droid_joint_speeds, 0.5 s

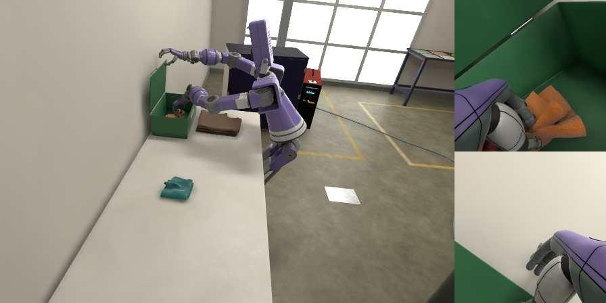R joints 125 35 -95 63 60 1 36, 792 -119 409, 73 39 -56, 49 27 83, 50, tips 15 14 124, 21 79 125, 4 79 125, -12 80 122. L joints 96 3 -76 58 33 -73 66, 657 -36 63, -2 0 -100, -99 -13 2, 4, tips 16 -35 125, 23 -55 126, 5 -53 125, -12 -47 121. Torso joints 419. Base. Camera 43 1764 991, 11 -83 -54, -98 -18 9

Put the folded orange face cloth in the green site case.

[0.00, 0.00, 0.00, 0.00, 0.00, 0.00, 0.00, 0.48, 0.000, 0.000, 0.000, 0.000, 0.000, 0.000, 0.000, 0.000, 0.000, 0.000, 0.000, 0.000, -0.06, -0.05, 0.04, -0.15, 0.10, 0.03, -0.10, 1.00, 0.000, 0.000, 0.000, 0.000, 0.000, 0.000, 0.000, 0.000, 0.000, 0.000, 0.000, 0.000, 0.000, 0.000, 0.000, 0.000]
